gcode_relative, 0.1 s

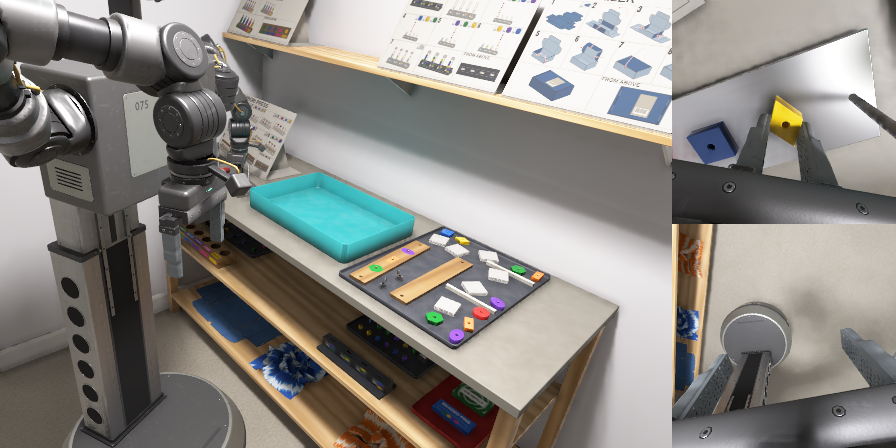R 419 -259 350, 0 0 -100, 13 -99 0, 110. L -148 681 32, 0 0 -100, 44 -90 0, 28. Base. Camera 850 -772 733, -33 83 -44, 91 41 9

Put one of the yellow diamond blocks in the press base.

T2 G91 G1 X0.2 Y-0.2 Z-1.3 A0.0 B0.0 C0.0 S20.6
